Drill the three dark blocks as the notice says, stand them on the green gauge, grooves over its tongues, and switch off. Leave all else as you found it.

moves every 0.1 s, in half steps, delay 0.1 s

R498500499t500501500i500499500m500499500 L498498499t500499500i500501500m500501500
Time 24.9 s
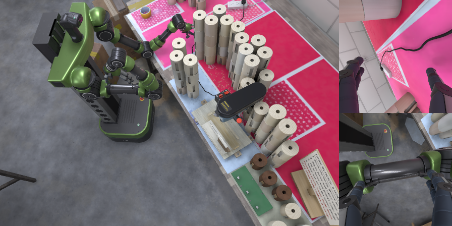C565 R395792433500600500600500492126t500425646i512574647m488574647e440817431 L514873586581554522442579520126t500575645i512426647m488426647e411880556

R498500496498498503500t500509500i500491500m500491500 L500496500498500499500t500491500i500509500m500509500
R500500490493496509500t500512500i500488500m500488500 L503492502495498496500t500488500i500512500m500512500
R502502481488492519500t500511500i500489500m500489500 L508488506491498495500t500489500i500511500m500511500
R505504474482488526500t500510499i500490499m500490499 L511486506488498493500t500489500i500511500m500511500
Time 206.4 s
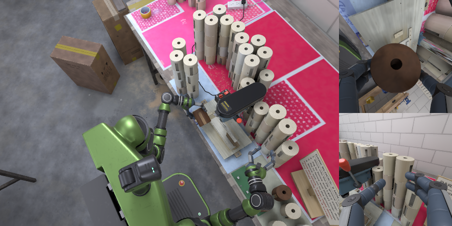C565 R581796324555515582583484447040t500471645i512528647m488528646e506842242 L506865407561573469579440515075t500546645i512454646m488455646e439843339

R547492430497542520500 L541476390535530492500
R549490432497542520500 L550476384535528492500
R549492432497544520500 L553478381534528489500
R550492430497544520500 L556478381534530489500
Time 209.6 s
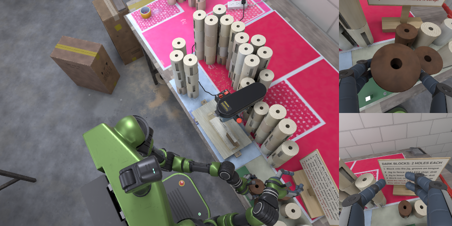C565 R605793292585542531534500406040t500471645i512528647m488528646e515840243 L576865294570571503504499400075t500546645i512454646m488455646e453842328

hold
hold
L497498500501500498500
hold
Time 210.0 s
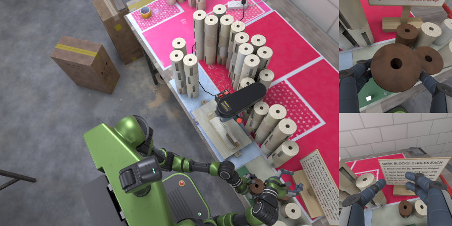C565 R605793292585542531534500406040t500471645i512528647m488528646e515840243 L576865294570571502504499400075t500546645i512454646m488455646e453842328

R497498500
hold
hold
hold
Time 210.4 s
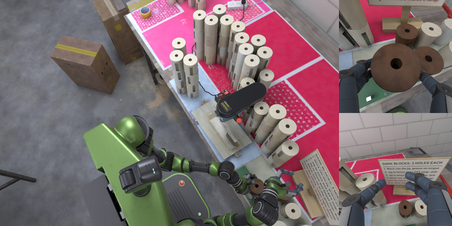C565 R605793292585542531534500406040t500471645i512528647m488528646e515840243 L576865294571571503504500400075t500546645i512454646m488455646e453842328

L497514500
L498532499500500503500
L496544499
L494542498
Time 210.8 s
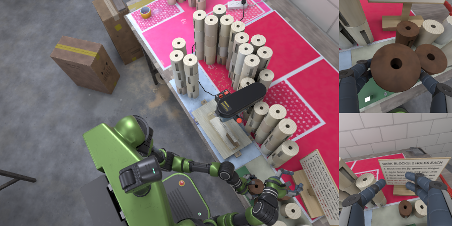C565 R605793292585542531534500406040t500471645i512528647m488528646e515840243 L576868294570571503504500400075t500546645i512454646m488455646e453842328

L492538497
L491532498
L493520499
hold
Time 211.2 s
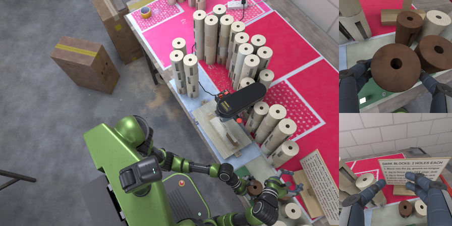C565 R605793292585542531534500406040t500471645i512528647m488528646e515840243 L575875294569572503504500400075t500546645i512454646m488455646e452842328

hold
hold
hold
hold
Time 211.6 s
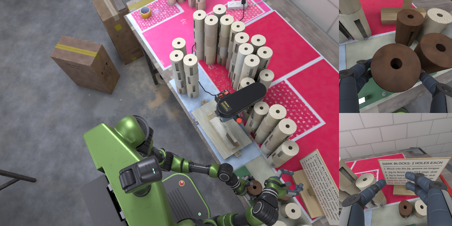C565 R605793292585542531534500406040t500471645i512528647m488528646e515840243 L575876294570572503504500400075t500546645i512454646m488455646e451842328

L497498500t500483499i500514500m500514499
Lt500499500i500500501m500500501
Lt500501500i500499500m500499500
Lt500502500i500497500m500497500
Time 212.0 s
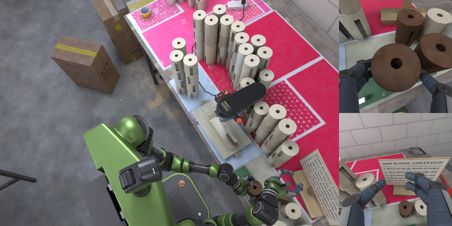C565 R605793292585542531534500406040t500471645i512528647m488528646e515840243 L575876294570572503504500400077t500547645i512453647m488453646e451842328

Lt500503500i500497500m500497500
Lt500505500i500495500m500495500
Lt500505500i500497500m500496500
Lt500503500i500499500m500498500
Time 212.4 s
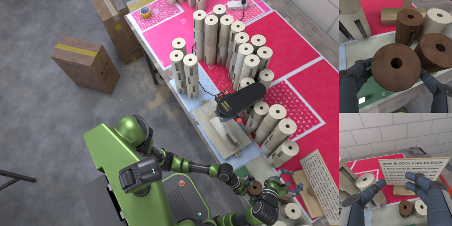C565 R605793292585542531534500406040t500471645i512528647m488528646e515840243 L575876294570572503504500400085t500551645i512449647m488450646e451842328

hold
hold
L493490499t500499500
L486474499
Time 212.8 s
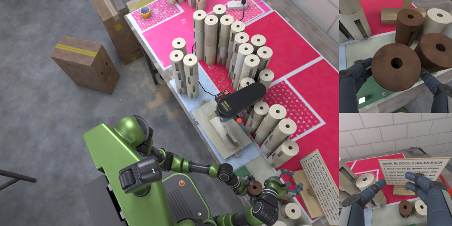C565 R605793292585542531534500406040t500471645i512528647m488528646e515840243 L575876294570572503504500400088t500553645i512448647m488448646e451842328

L477454497
L470436496
L481424495t500503500i500498500m500497500
L505420494
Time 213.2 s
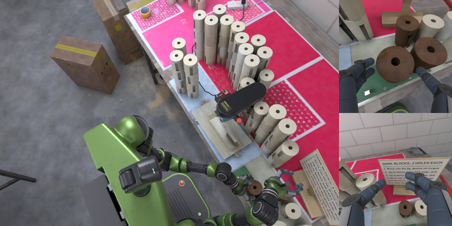C565 R605793292585542531534500406040t500471645i512528647m488528646e515840243 L571868293570572503504500400087t500553645i512448647m488448646e449842329

L542426492500502500500m500498500
L573438488500506500500t500501500
L590458489500510500500
L591478488500518497500
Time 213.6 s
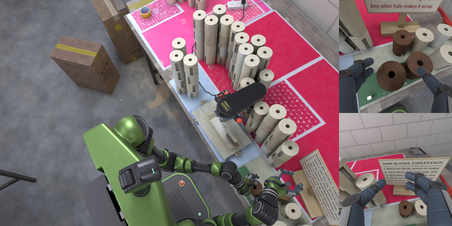C565 R605793292585542531534500406040t500471645i512528647m488528646e515840243 L579856292570572502502500400092t500555645i512447647m488446646e457841327

L579494491500520497500
L562502493500520497500
L541502497498514499500
L521500499498508499500
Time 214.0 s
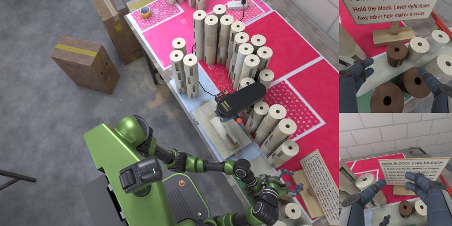C565 R605793292585542531534500406040t500471645i512528647m488528646e515840243 L593855289570571494491500400092t500555645i512447647m488446646e471836325

hold
hold
hold
hold
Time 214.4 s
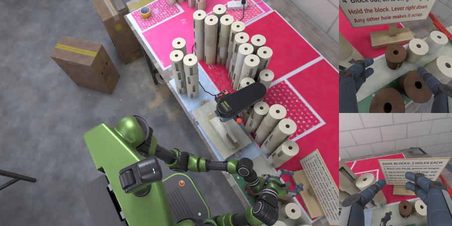C565 R605793292585542531534500406040t500471645i512528647m488528646e515840243 L595855289570571492489500401092t500555645i512447647m488446646e475835325

hold
L497500500
hold
hold
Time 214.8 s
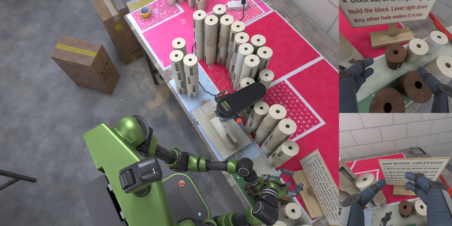C565 R605793292585542531534500406040t500471645i512528647m488528646e515840243 L595855289570571492489500401092t500555645i512447647m488446646e474835325

hold
hold
hold
L507514498
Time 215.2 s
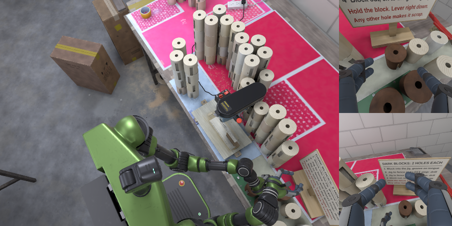C565 R605793292585542531534500406040t500471645i512528647m488528646e515840243 L595855289570571492489500401092t500555645i512447647m488446646e474835325

L519530495500496500500
L533550493500494500500
L545564492500492500500
L552572492
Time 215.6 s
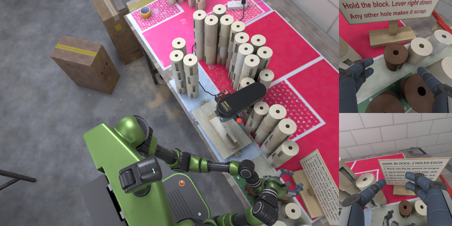C565 R605793292585542531534500406040t500471645i512528647m488528646e515840243 L599861288570571493491500400092t500555645i512447647m488446646e476834325

L555574492500494500500
L552564495
L545552497t500496500i500504500m500505500
L537540498501498498500t500495500i500505500m500506500
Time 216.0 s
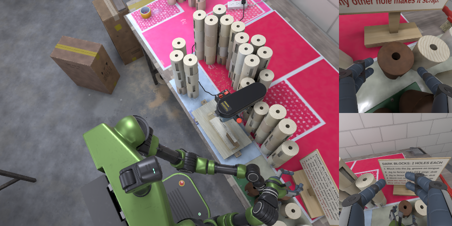C565 R605793292585542531534500406040t500471645i512528647m488528646e515840243 L609874287570571496494500400092t500555645i512447647m488446646e484830323

L528530499t500495500
L518518499t500495500i500505500m500506500
Lt500495500i500505500m500506500
Lt500495500i500505500
